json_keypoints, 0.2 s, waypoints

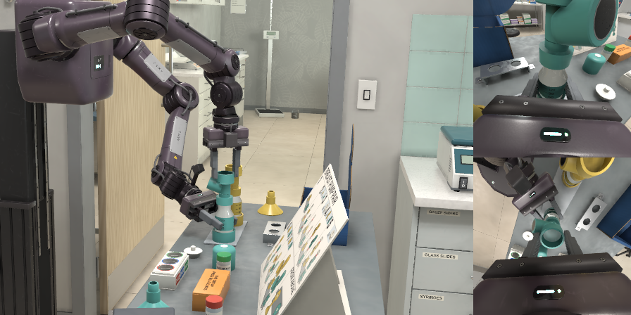R 499 -79 1049, 1 0 -100, 85 53 1, 47. L 504 -82 915, 82 -49 -31, -51 -86 0, 49. Base. Camera 809 -1736 1471, -16 96 -22, 98 17 3
{"right": {"points": [497.9, -79.3, 1169.1, 470.3, -97.0, 1048.8, 527.4, -61.2, 1049.3]}, "left": {"points": [406.2, -23.3, 951.4, 486.5, -111.6, 914.6, 521.9, -52.7, 914.8]}, "base": [0.0, 0.0, 0.000]}

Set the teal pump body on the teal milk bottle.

{"right": {"points": [499.4, -79.9, 1164.0, 469.2, -83.4, 1043.9, 531.0, -76.7, 1044.2]}, "left": {"points": [406.8, -23.5, 951.4, 488.6, -109.0, 914.5, 520.9, -55.0, 914.5]}, "base": [0.2, 0.3, -0.001]}
